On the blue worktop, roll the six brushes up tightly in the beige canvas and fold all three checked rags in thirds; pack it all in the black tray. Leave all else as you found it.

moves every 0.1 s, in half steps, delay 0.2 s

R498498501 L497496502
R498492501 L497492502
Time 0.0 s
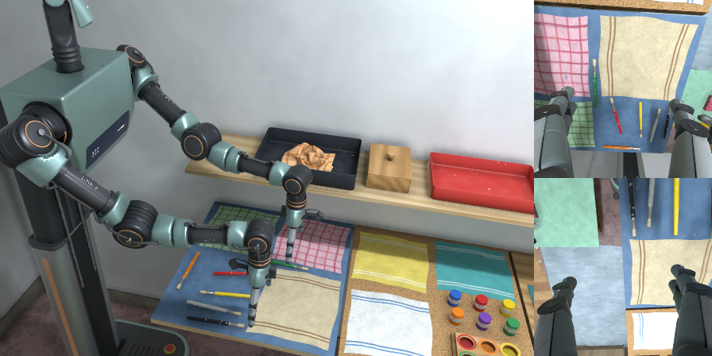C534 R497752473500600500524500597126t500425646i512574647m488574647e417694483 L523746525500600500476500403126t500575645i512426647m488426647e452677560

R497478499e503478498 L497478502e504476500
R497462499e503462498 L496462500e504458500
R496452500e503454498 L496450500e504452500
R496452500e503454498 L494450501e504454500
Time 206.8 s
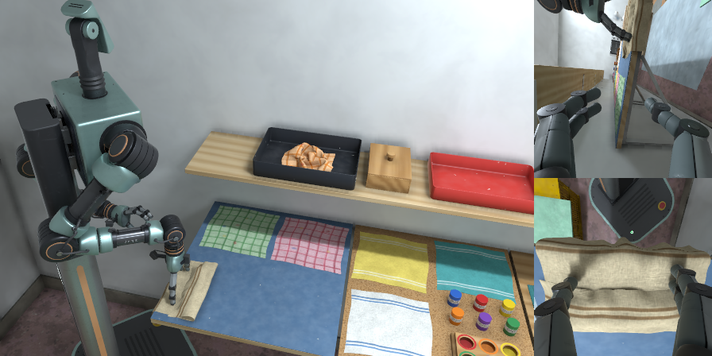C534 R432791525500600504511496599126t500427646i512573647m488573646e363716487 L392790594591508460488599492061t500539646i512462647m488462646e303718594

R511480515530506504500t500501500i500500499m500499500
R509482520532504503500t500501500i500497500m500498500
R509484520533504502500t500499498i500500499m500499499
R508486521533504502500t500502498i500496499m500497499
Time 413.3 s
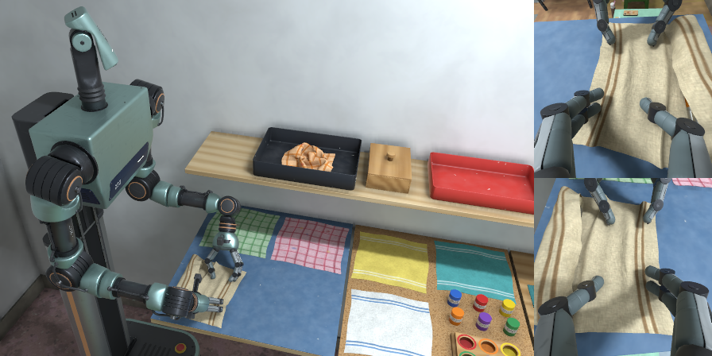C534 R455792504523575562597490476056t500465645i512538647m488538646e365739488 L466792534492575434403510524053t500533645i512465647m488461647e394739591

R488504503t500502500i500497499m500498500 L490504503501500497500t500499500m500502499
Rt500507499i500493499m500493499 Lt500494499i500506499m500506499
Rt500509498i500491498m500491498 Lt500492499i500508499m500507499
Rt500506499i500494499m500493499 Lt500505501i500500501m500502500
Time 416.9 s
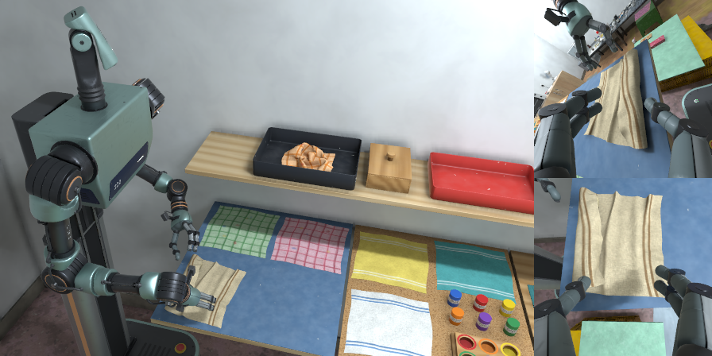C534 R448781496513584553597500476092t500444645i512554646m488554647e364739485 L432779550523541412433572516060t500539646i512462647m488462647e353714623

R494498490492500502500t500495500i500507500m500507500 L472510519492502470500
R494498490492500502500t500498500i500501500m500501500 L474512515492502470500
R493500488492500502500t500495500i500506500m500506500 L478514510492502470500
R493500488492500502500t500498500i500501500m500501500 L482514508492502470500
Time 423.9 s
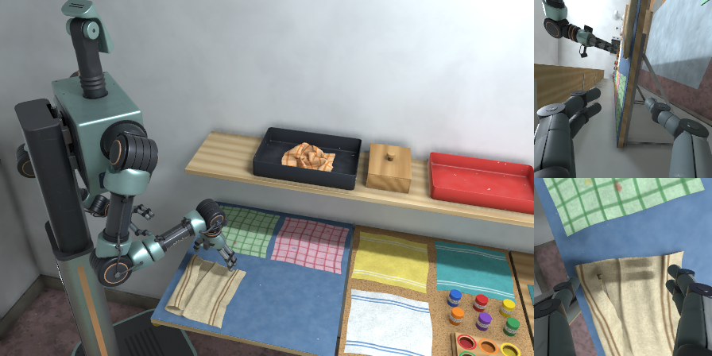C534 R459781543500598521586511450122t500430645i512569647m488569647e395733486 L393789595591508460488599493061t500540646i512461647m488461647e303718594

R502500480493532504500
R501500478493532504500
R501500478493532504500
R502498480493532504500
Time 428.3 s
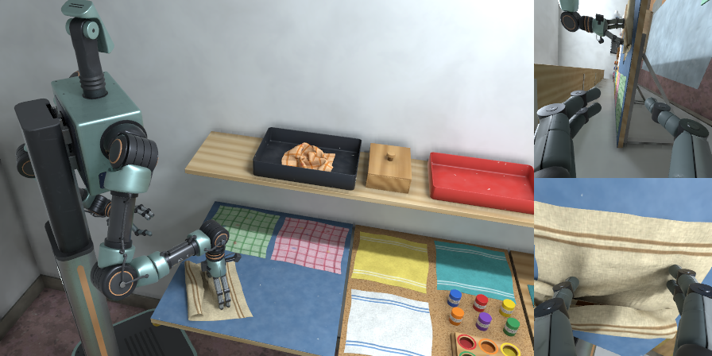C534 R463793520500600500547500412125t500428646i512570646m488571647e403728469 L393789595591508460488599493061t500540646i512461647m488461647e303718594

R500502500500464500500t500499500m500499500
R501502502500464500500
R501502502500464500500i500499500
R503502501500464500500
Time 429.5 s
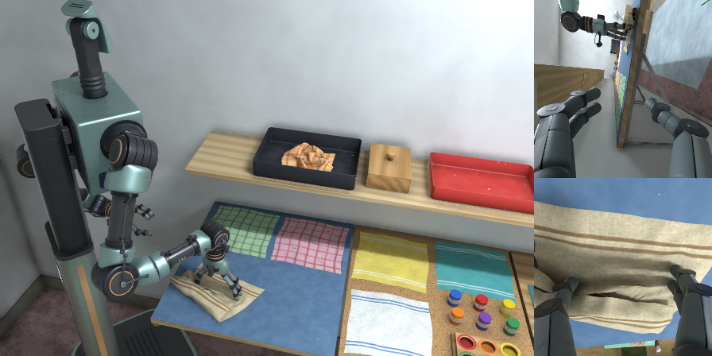C534 R463793520500600500596500472126t500428645i512572647m488572646e403728469 L393789595591508460488599493061t500540646i512461647m488461647e303718594

R500500500500464500500m500501500
R499500498500464500500t500500501
R499502498500462500500m500501500
R497502499500462500500i500501500
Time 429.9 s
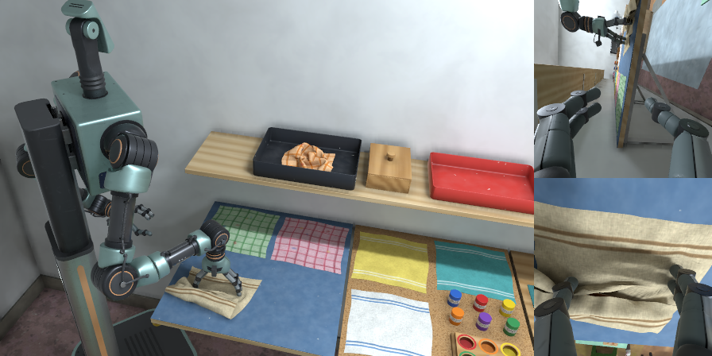C534 R463793520500600500600500500126t500427646i512572647m488572646e403728469 L393789595591508460488599493061t500540646i512461647m488461647e303718594

R497502499500464500500
R497502499500464500500
R500502500500464500500
R500502500500464500500t500500499
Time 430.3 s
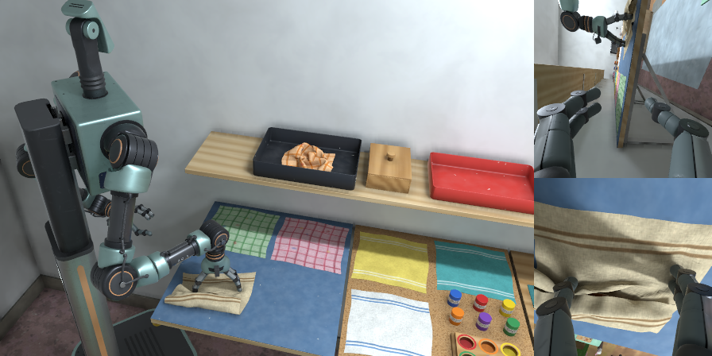C534 R463793520500600500596500527126t500427646i512573646m488573647e403728469 L393789595591508460488599493061t500540646i512461647m488461647e303718594

R497502499500466500500
R497502499500466500500
R496502500500468500500
R496500500500470500500t500499500
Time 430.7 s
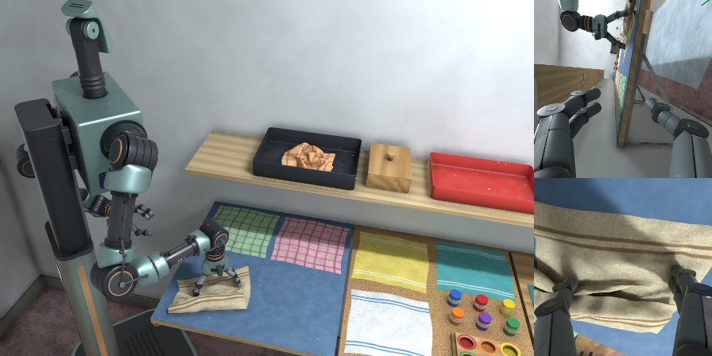C534 R462793520500600500586500550126t500427645i512573646m488573646e402727469 L393789595591508460488599493061t500540646i512461647m488461647e303718594

R494500501500470500500
R494502501500468500500
R492502502500470500500
R491500501500470500500
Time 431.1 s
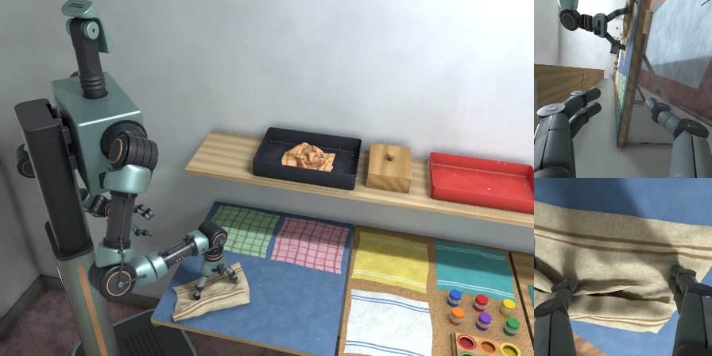C534 R461793520500600500572500569126t500426645i512573646m488573646e401727469 L393789595591508460488599493061t500540646i512461647m488461647e303718594

R491500501500470500500
R491502501500472500500t500500501
R489502502500474500500
R489500502500474500500
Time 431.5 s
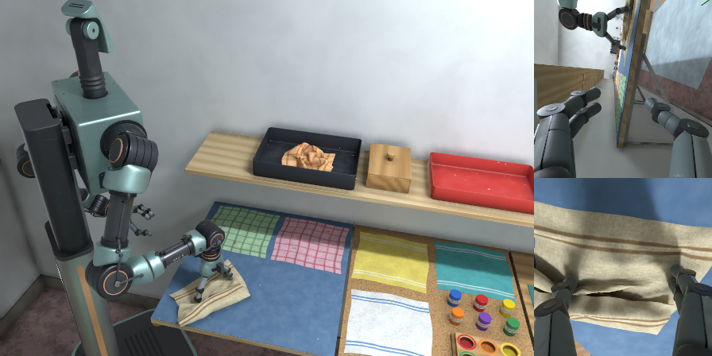C534 R459793520500600500555500583126t500426645i512573646m488573647e399727470 L393789595591508460488599493061t500540646i512461647m488461647e303718594

R489502502500474500500
R489502502500476500500t500501500
R494502501500484500500t500502500
hold
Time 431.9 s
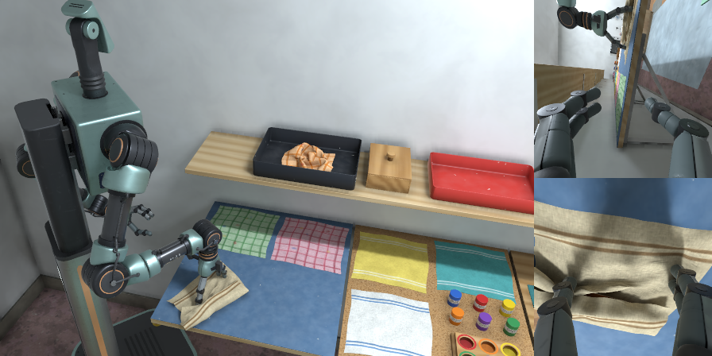C534 R457793521500600500538500593126t500425646i512573646m488573647e396727471 L393789595591508460488599493061t500540646i512461647m488461647e303718594

R500502500
hold
hold
R498502504500496500500
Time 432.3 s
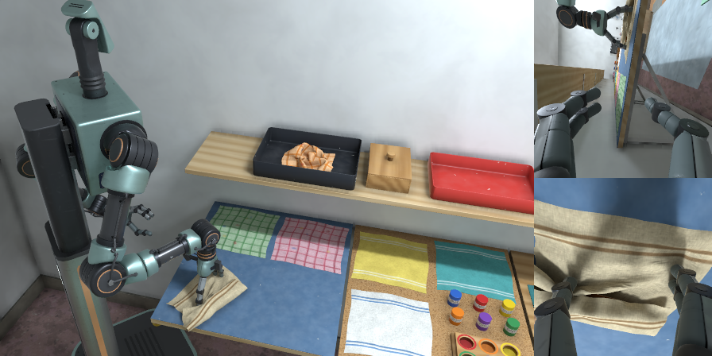C534 R456793521500600500533500594126t500426645i512573646m488573646e395727471 L393789595591508460488599493061t500540646i512461647m488461647e303718594

R495502507500490500500t500502501m500499500
R494502510500488500500
R494502510500488500500
R493502511500488500500
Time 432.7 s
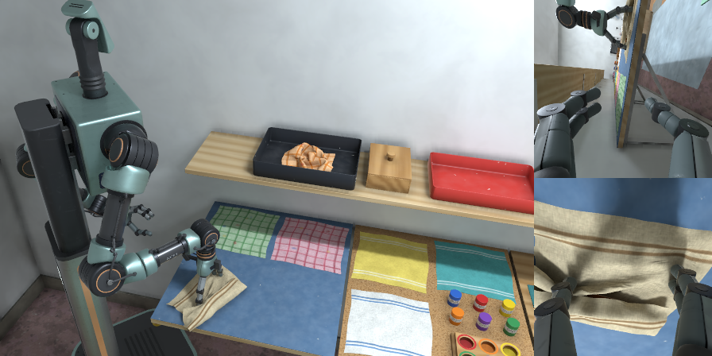C534 R456793522500600500529500596126t500426645i512573646m488573646e393728473 L393789595591508460488599493061t500540646i512461647m488461647e303718594

R491502512500488500500
R491502512500490500500
R489502513500490500500i500499501
R489502513500490500500m500501501
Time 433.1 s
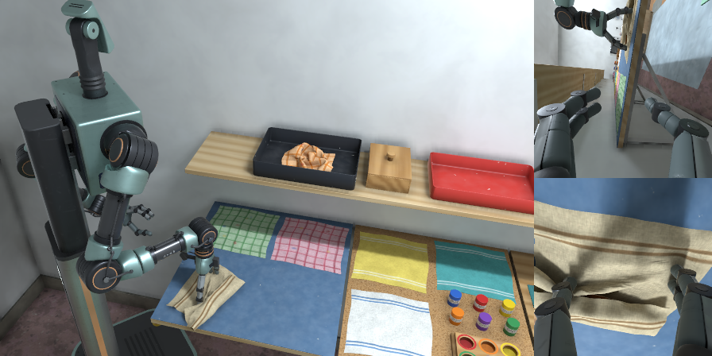C534 R454793524500600500520500598126t500426645i512573646m488572646e390728478 L393789595591508460488599493061t500540646i512461647m488461647e303718594

R486502512501490502500
R486502512501492502500
R485502511500494500500t500503501
R484502509500496500500i500499500m500499500
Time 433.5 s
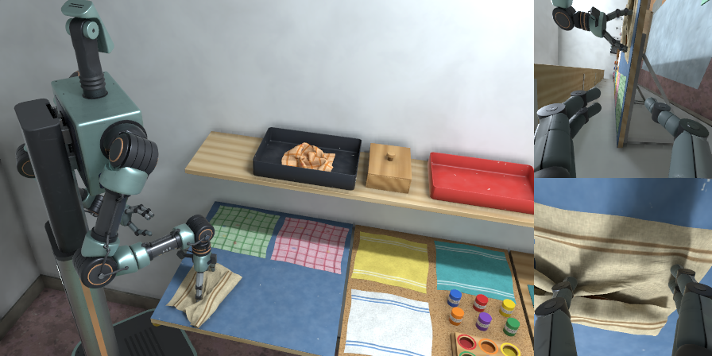C534 R451793526500600500512500599126t500426645i512573647m488574647e385729483 L393789595591508460488599493061t500540646i512461647m488461647e303718594

R483502510498496501500
R483502510498496501500t500502501m500499499
R482502508500496500500
R482502506
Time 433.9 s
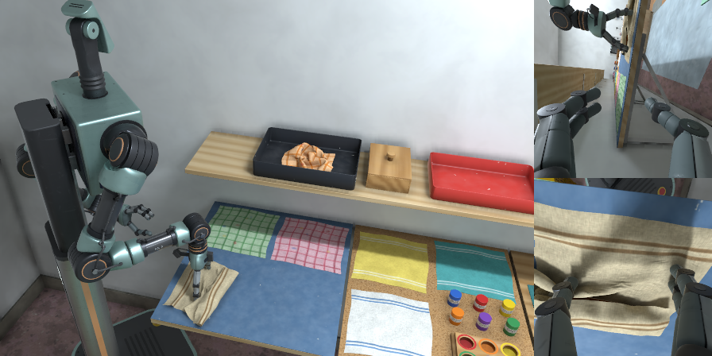C534 R448793529500600500508500600126t500427646i512572647m488573647e380728489 L393789595591508460488599493061t500540646i512461647m488461647e303718594

R482502506t500500501
R489502504t500501500m500501500
Rt500501500
Rt500501500
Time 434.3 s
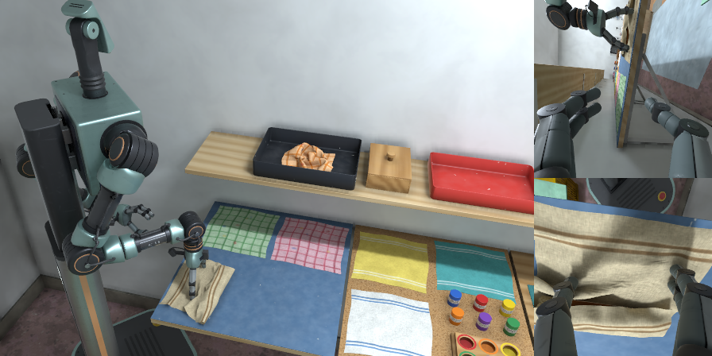C534 R444793530500600500507500600126t500426646i512572647m488572646e375726493 L393789595591508460488599493061t500540646i512461647m488461647e303718594

Ri500501500
hold
R500502500
R497502499
R492502498501500502500
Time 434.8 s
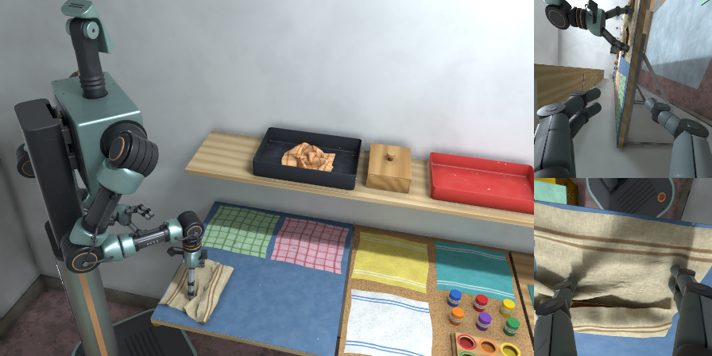C534 R444793530500600500507500600126t500427646i512573647m488573646e375726493 L393789595591508460488599493061t500540646i512461647m488461647e303718594

R489502497
R486502496i500499500
R485502495499502503500
R484502496500502504500t500500499i500499499
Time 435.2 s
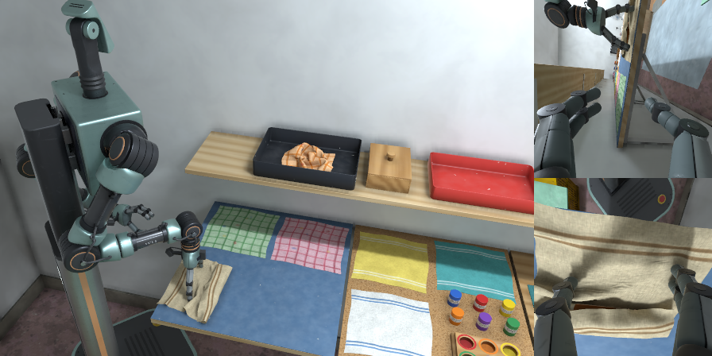C534 R442793529500600500506500600126t500426646i512573647m488573646e373725492 L393789595591508460488599493061t500540646i512461647m488461647e303718594

R484502496
R483502494
R483502494501500502500i500501500
R483500494499500503500t500500501
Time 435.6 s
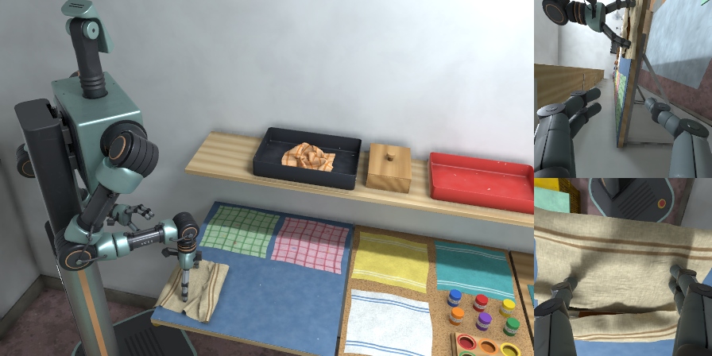C534 R439793528498600500507500600126t500426645i512572646m488574646e370723492 L393789595591508460488599493061t500540646i512461647m488461647e303718594

R483500494499500503500m500499501
R485502495m500498501
R486502496499502503500
R486502496500502504500
